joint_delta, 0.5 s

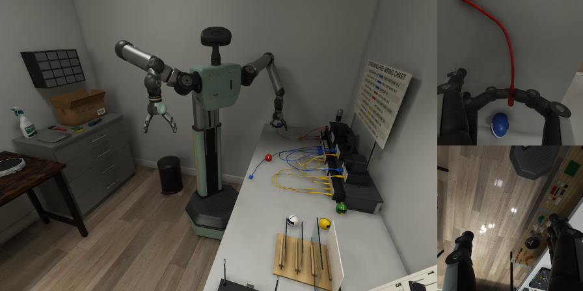R joints 32 129 -26 136 -72 30 56, 268 -468 347, 0 0 -100, 42 91 0, 126, tips 0 -75 145, 23 74 147, 0 74 147, -23 74 147. L joints 53 121 -116 117 -28 -7 120, 81 591 38, 2 5 -100, -73 -68 -5, 1, tips 0 13 127, 23 -80 144, 0 -6 130, -23 -79 144. Torso joints 798. Base. Camera 1271 -719 764, -76 45 -46, 52 85 -2

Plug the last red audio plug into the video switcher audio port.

Ri500500500m500500500r500500500 L478539572542456508485499t500482486i500502501m500530472r500501501 B500500500
